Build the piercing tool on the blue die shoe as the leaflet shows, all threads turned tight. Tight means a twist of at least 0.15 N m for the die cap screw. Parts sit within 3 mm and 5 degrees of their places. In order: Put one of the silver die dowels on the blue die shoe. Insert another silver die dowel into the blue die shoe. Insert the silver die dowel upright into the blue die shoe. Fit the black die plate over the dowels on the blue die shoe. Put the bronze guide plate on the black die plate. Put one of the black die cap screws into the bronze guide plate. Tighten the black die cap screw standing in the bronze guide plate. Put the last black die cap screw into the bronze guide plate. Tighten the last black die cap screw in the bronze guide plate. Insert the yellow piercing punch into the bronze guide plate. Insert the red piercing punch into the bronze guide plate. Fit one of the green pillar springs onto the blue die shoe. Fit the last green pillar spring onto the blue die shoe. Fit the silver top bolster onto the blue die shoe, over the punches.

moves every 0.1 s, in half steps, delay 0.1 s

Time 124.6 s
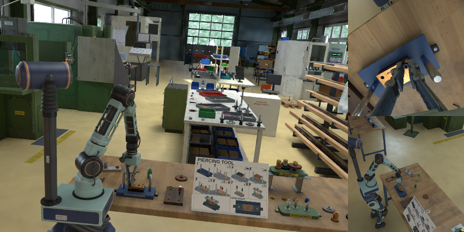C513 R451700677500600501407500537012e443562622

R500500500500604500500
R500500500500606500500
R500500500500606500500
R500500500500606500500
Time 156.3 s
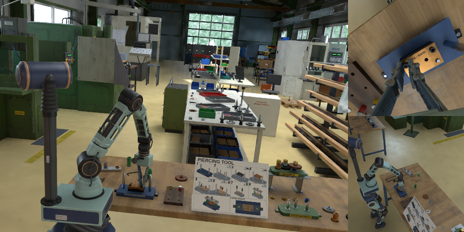C513 R468699676500600502407499536012e454565617

R499500502502594501500
R499500502501606503500
R499500502501608503500
R499500502501608503500
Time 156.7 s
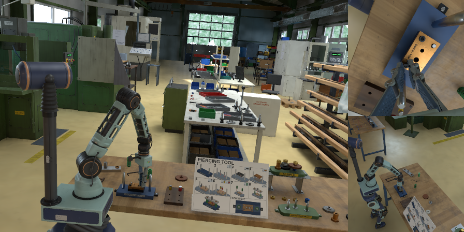C513 R468700676500600503443498582012e450564619

R499500502501610503500
R498500504501610503500
R498500504501608503500
R498500504501608503500
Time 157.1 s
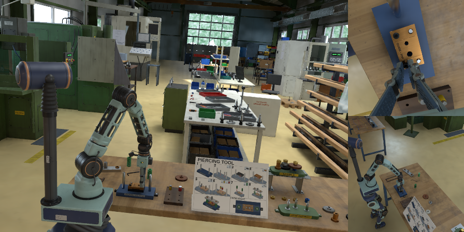C513 R468700676500600503521497598012e445563623

R498500504501608503500
R498500504499608502500
R498500504501610503500
R498500504501608503500
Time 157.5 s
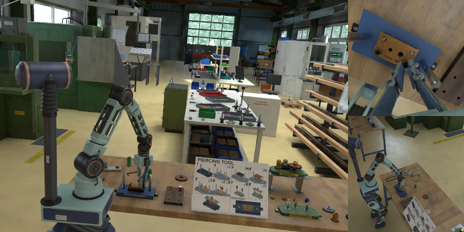C513 R468700676500600502585498552012e440562626

R500500504501608503500
R500500504501608503500
R500500504502608501500
R500500504502608501500e486500511
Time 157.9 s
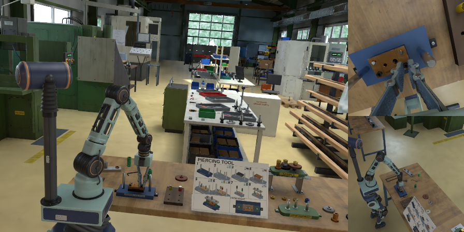C513 R468700676500600502596501473012e435562630

R501500503502608501500
R503500504501608503500
R503498504501610503500
R503498504502610501500
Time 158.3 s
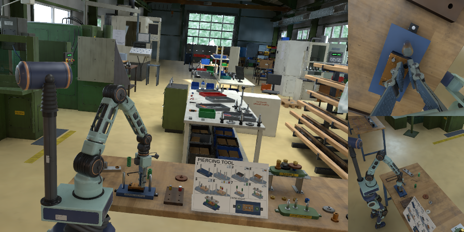C513 R468700676500600502547502412012e431562633

R503498504503610499500
R504498502502608501500
R504498502502608501500
R502498501502610501500
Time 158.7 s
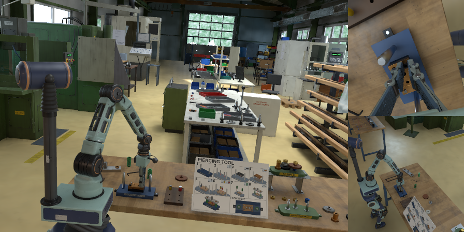C513 R468700676500600502468502405012e427563636

R502498501502610501500
R502498501502608501500
R502498501499608502500
R502498501499608502500
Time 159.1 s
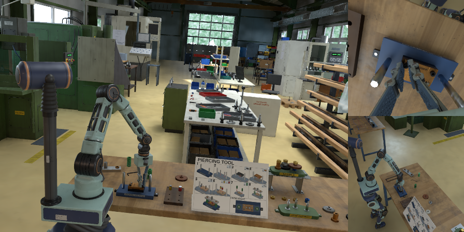C513 R468700676500600503409501459012e421564640

R502498501500608500500
R502496501502608501500
R502496501502608501500
R500496500501608503500
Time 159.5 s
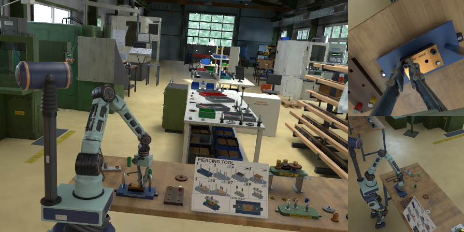C513 R468700676500600503408499539012e415567645

R500496500500592500500e461522530
R499496502500548500500
R499496502500514500500
hold
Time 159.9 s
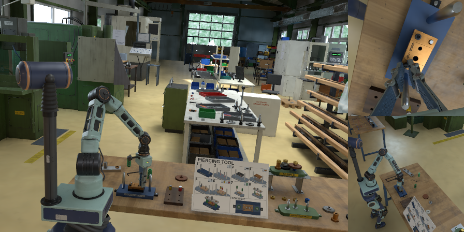C513 R468700676500600503448498585012e408570650

hold
R499496502500498500510
R499496502500498500507
hold
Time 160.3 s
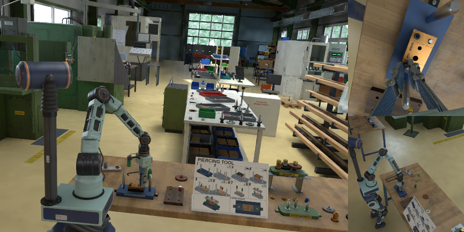C513 R468700676500600503449498586014e408570651

hold
R501502498500494500500
R501500498500480500500
R500500500500456500500
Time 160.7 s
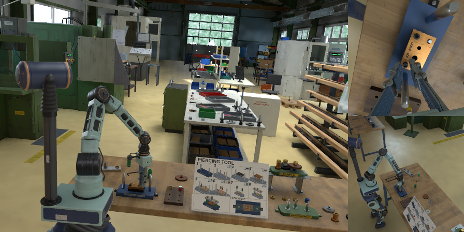C513 R468700676500600503447498585019e408570650

R500500500499424497500
R500500500499400497500
R500500500498392499500
R501502498498390499500
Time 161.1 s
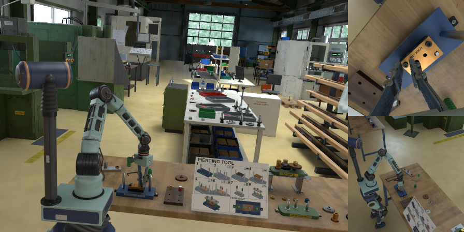C513 R468700676501600503411499546019e413567647

R500500500501390498500
R498500499501390498500
R500500500499390497500
R500500500499390497500
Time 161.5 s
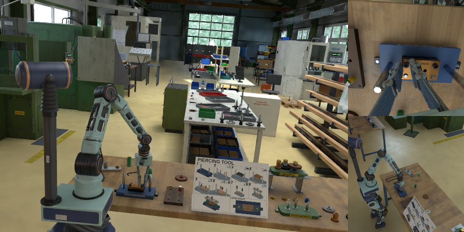C513 R468700676500600503406501466019e419565641

R500500500498392499500
R498500499498390499500
R500500500500390500500
R500500500501388498500
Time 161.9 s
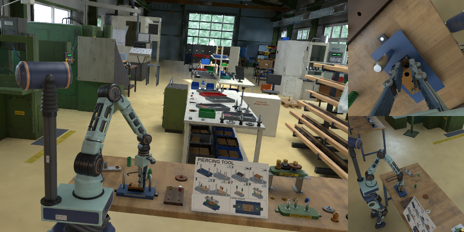C513 R468700676500600503462502408019e425563637

R500500500499392497500
R500500500499390497500
R500500500499390497500
R500500500498392499500
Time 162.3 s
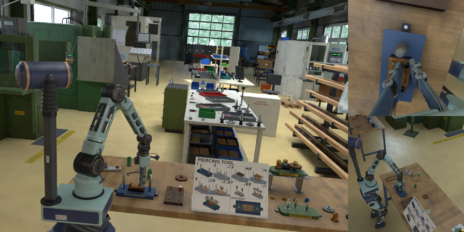C513 R468700676501600503544502410019e430562634

R500502500498392499500
R500502500500390500500
R500500500501388498500
R500500500501390498500
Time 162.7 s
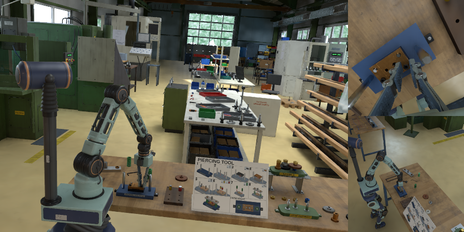C513 R468700676500600503596501471019e435562630

R498500499499390497500
R500500500499390497500
R500500500499390497500
R500500500499390497500
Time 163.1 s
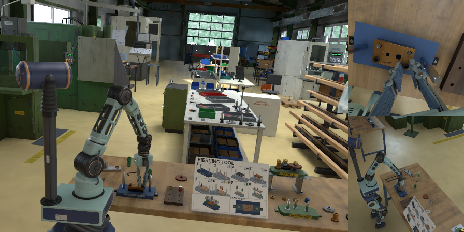C513 R468700676500600503586498551019e439562627

R500500500499390497500
R500500500500392500500
R500500500500392500500
R500500500501388498500
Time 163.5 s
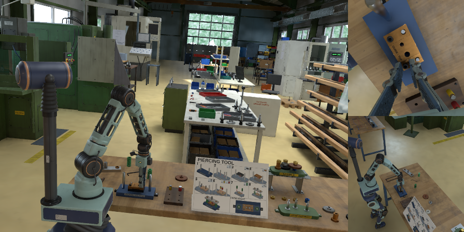C513 R468700676500600503520497598019e444563624

R500502500499390497500
R500502500499392497500
R500500500501390498500
R500500500501406498500
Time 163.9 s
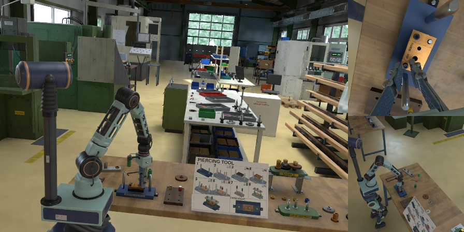C513 R468700676500600502441498580019e450564620

R500500500501450498500
R499500502500486500500
hold
R500500500500502500490
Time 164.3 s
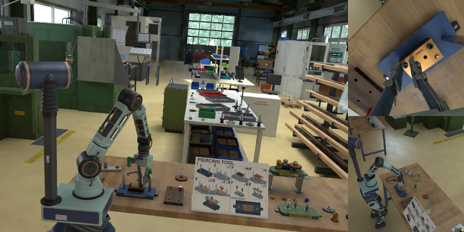C513 R468700676500600503412499547019e453565618

hold
hold
hold
R497500501499516502500
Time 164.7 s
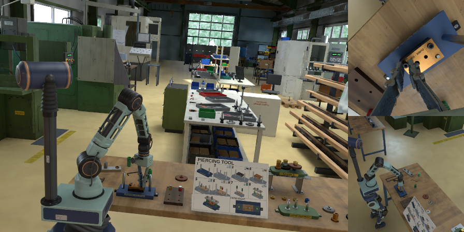C513 R468700676501600503412499548012e453565618

R498500499501558503496
R498500499501592503500
R497500501499606502500
R497500501499606502500
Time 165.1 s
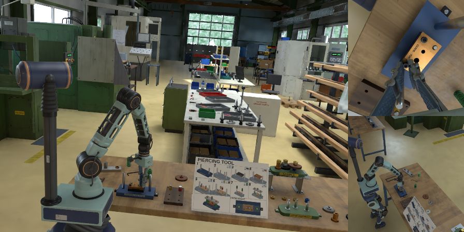C513 R468700676500600503437498577012e450564619

R497500501501608503500
R496500503501606503500
R496500503501606503500
R496498503501608503500
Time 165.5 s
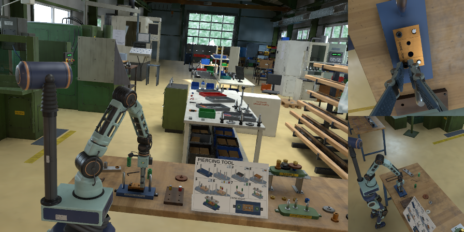C513 R469700676500600503511497599012e445563623

R496498503501604503500
R496498505501606503500
R497498505501608503500
R497498505501606503500
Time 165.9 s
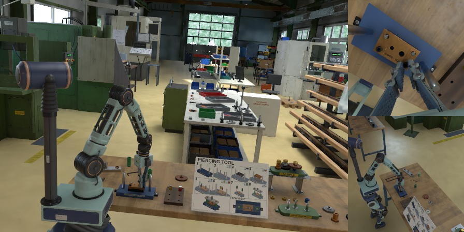C513 R468700676500600502579498561012e440562627

R499498506502608501500
R499498506502606501500
R499498506502606501500
R502498505504606502500
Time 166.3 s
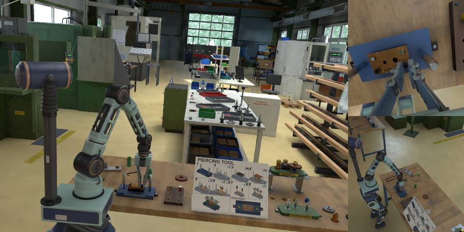C513 R468700676500600502599500485012e435562630

R502498505504608502500
R502498505502606501500
R502498505502606501500
R503498504502606501500e484502510
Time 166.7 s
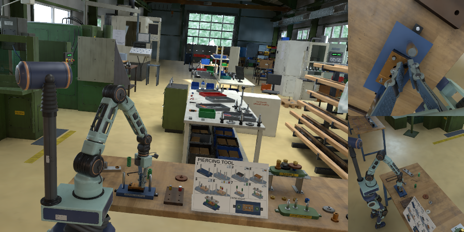C513 R468700676500600502559502419012e431562633

R503498504502606501500
R504496502502608501500
R504496502502606501500
R504496502502606501500
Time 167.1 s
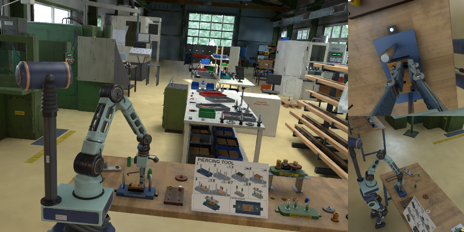C513 R468700676500600502483502401012e427563636

R504496502502606501500
R504496500502606501500
R503496499500606500500
R503496499500606500500
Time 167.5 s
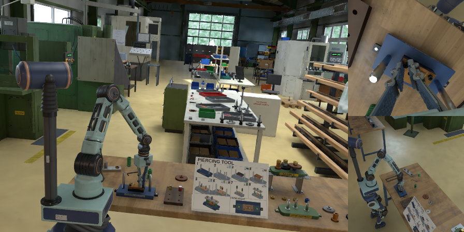C513 R468700676500600503417501444012e422564640

R503496499500604500500
R503496499501606503500
R501494498501606503500
R500494500499606502500
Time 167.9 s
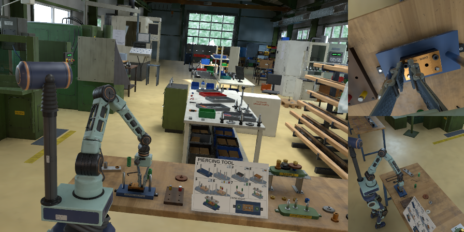C513 R468701676500600503402499520012e416566645

R500494500500604500500
R500494500500588500500
R500494500500548500500
R499494502500514500500
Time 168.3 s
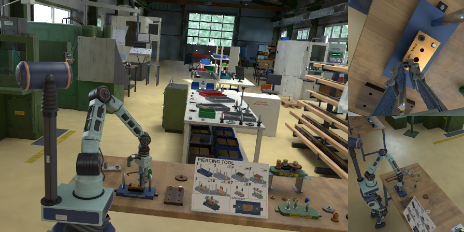C513 R468701676500600503442498582012e409570650

hold
hold
R500500500500500500500
hold
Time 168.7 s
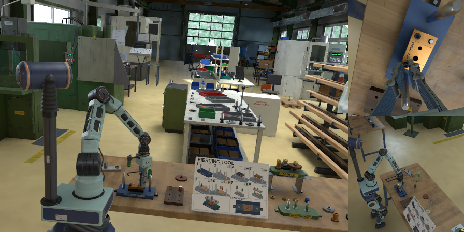C513 R468701676500600503448498585012e408571651

hold
hold
R500500500500500500500
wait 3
R500500500500500500510
R500500500500500500507
hold
